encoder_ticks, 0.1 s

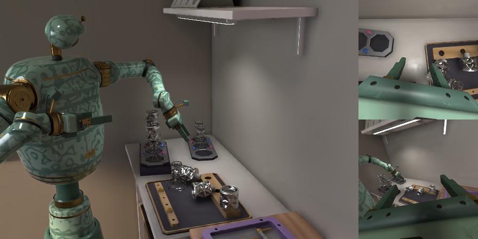R joints 9 55 16 124 -76 67 -66, 393 -239 459, 39 92 -9, 92 -38 12, 110. L joints 83 83 -107 131 58 -78 -70, 392 397 183, 49 22 -85, 39 -92 -1, 64. Torso joints 449. Base. Camera 1095 -1107 784, -42 86 -30, 90 43 -3
2146,2675,2234,3462,1188,2815,1297,110,2988,2988,830,3540,2709,1156,1248,64,449,0,0,2048

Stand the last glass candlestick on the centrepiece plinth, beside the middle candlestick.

2146,2675,2234,3462,1188,2815,1296,110,2988,2922,833,3563,2707,1154,1221,65,449,0,0,2048
